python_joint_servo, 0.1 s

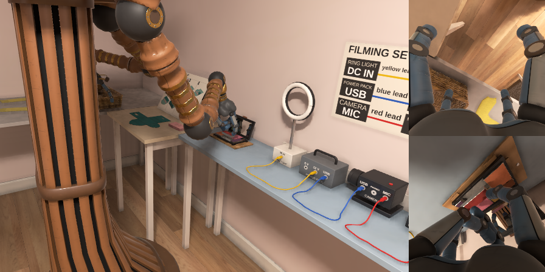R joints -21 32 -32 83 3 -96 42, 658 209 70, 33 3 -94, 93 16 33, 0, tips 0 32 117, 40 0 180, 0 -6 152, -40 -2 181. L joints 40 57 86 99 -57 -98 -46, 72 831 107, 0 0 -100, 0 -100 0, 195, tips 0 110 179, 110 0 179, 0 -110 179, -110 0 179. Torso joints 383. Camera -146 -1084 599, 43 83 -35, 90 -44 5
right.servo_j([-0.364, 0.552, -0.557, 1.445, 0.045, -1.677, 0.728])
right.gripper.move(0.000)
right.move_thumb(0.000, 0.032, 0.117)
right.move_index(0.040, 0.000, 0.180)
right.move_middle(0.000, -0.006, 0.152)
right.move_ring(-0.040, -0.002, 0.181)
left.servo_j([0.702, 0.988, 1.506, 1.728, -0.996, -1.709, -0.798])
left.gripper.move(0.195)
left.move_thumb(0.000, 0.110, 0.179)
left.move_index(0.110, 0.000, 0.179)
left.move_middle(0.000, -0.110, 0.179)
left.move_ring(-0.110, 0.000, 0.179)
torso.move(0.383)

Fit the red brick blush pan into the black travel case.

right.servo_j([-0.369, 0.549, -0.556, 1.425, 0.046, -1.646, 0.730])
right.gripper.move(0.001)
right.move_thumb(0.000, 0.033, 0.117)
right.move_index(0.034, 0.000, 0.178)
right.move_middle(0.000, -0.009, 0.150)
right.move_ring(-0.033, -0.002, 0.178)
